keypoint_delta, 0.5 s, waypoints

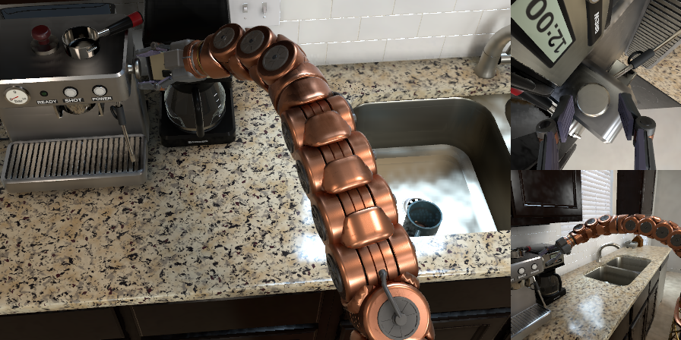R -214 843 917, -82 48 33, 6 63 -77, 51. Camera 1139, 0 78 62, 100 0 0

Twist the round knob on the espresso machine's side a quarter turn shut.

R556480440498481522503518477
